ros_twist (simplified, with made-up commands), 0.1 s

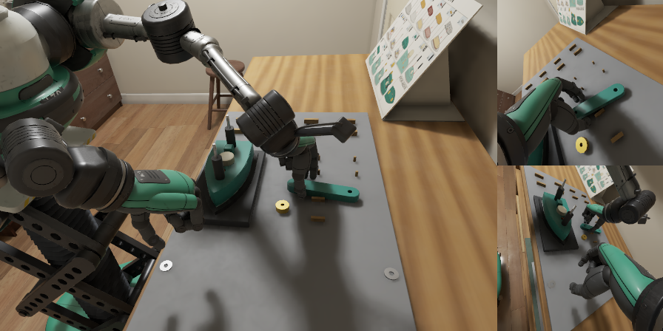R 426 -202 93, -1 0 -100, 67 74 0, 25, tips 15 19 125, 15 75 126, 6 43 74, -10 40 66, -21 39 59. L 602 -5 31, 10 -2 -99, -18 -98 0, 42, tips 15 -18 124, 24 -75 126, 7 -75 125, -10 -40 66, -22 -39 59. Base. Camera 615 -492 442, -19 78 -60, 98 18 -9

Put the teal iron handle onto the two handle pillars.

right_twist: {linear: {x: 0.000, y: 0.000, z: 0.000}, angular: {x: 0.00, y: 0.00, z: 0.00}}
right_gripper: {position: 0.025}
right_thumb: {thumb_x: 0.000, thumb_y: 0.000, thumb_z: 0.000}
right_index: {index_x: 0.000, index_y: 0.000, index_z: 0.000}
right_middle: {middle_x: 0.000, middle_y: 0.000, middle_z: 0.000}
right_ring: {ring_x: 0.000, ring_y: 0.000, ring_z: 0.000}
right_little: {little_x: 0.000, little_y: 0.000, little_z: 0.000}
left_twist: {linear: {x: -0.001, y: 0.001, z: -0.005}, angular: {x: 0.00, y: 0.00, z: 0.00}}
left_gripper: {position: 0.043}
left_thumb: {thumb_x: 0.000, thumb_y: 0.000, thumb_z: 0.000}
left_index: {index_x: 0.000, index_y: 0.000, index_z: 0.000}
left_middle: {middle_x: 0.000, middle_y: 0.000, middle_z: 0.000}
left_ring: {ring_x: 0.000, ring_y: 0.000, ring_z: 0.000}
left_little: {little_x: 0.000, little_y: 0.000, little_z: 0.000}
cmd_vel: {linear: {x: 0.000, y: 0.000}, angular: {z: 0.00}}
